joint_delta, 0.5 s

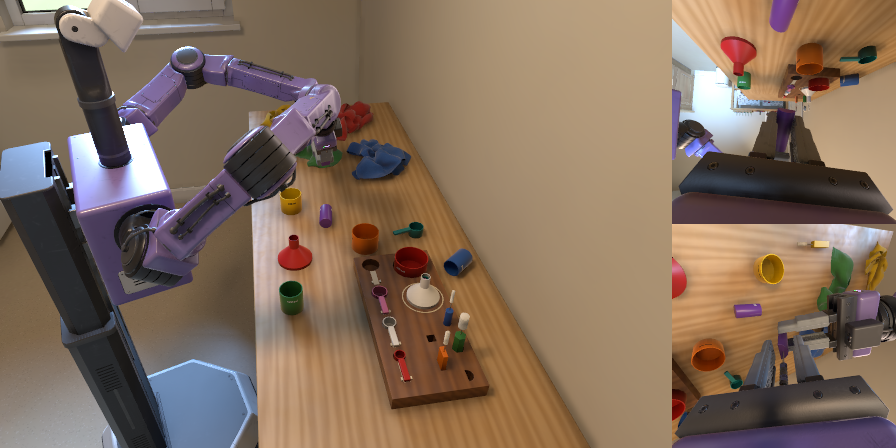R joints 141 25 54 98 125 56 -132, 525 0 235, 25 46 -85, 15 85 51, 28. L joints 118 35 57 84 16 -69 -77, 538 25 200, -16 -86 -49, 96 -26 14, 22. Torso joints 691. Base. Camera 69 -991 844, 35 71 -61, 90 -45 0

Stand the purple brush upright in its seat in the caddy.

R488492500497496486509500 L500500500500500500500478 B500500500
